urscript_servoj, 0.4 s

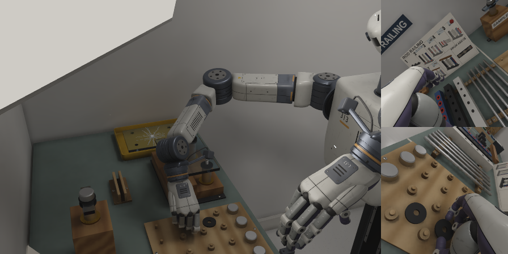R joints 87 34 -100 83 119 -53 -54, 562 -67 814, 0 0 -100, -2 100 0, 20, tips 17 22 107, 17 70 108, 6 43 70, -10 41 62, -21 40 56. L joints 107 68 -63 116 87 -101 46, 460 305 1136, 0 0 -100, -100 0 0, 96, tips 15 12 123, 21 -106 124, 4 -106 125, -13 -107 122, -28 -104 102. Torso joints 593. Base. Camera 798 692 1596, -26 -83 -50, -96 30 0
servoj([1.5185, 0.5909, -1.7437, 1.4567, 2.0719, -0.9210, -0.9469]) # right
rq_move(202) # right
set_thumb([0.017, 0.022, 0.107]) # right
set_index([0.017, 0.070, 0.108]) # right
set_middle([0.006, 0.043, 0.070]) # right
set_ring([-0.010, 0.041, 0.062]) # right
set_little([-0.021, 0.040, 0.056]) # right
servoj([1.8636, 1.1868, -1.0947, 2.0281, 1.5183, -1.7589, 0.8054]) # left
rq_move(0) # left
set_thumb([0.015, 0.012, 0.123]) # left
set_index([0.021, -0.106, 0.124]) # left
set_middle([0.004, -0.106, 0.125]) # left
set_ring([-0.013, -0.107, 0.122]) # left
set_little([-0.028, -0.104, 0.102]) # left
set_torso([0.593])
set_base([0.000, 0.000, 0.0000])

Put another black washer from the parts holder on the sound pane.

servoj([1.6394, 0.6604, -1.7500, 1.5644, 2.0459, -0.9123, -0.7354]) # right
rq_move(242) # right
set_thumb([0.017, 0.024, 0.106]) # right
set_index([0.018, 0.066, 0.107]) # right
set_middle([0.006, 0.043, 0.067]) # right
set_ring([-0.010, 0.042, 0.060]) # right
set_little([-0.021, 0.041, 0.054]) # right
servoj([1.8625, 1.1889, -1.0947, 2.0314, 1.5182, -1.7577, 0.8069]) # left
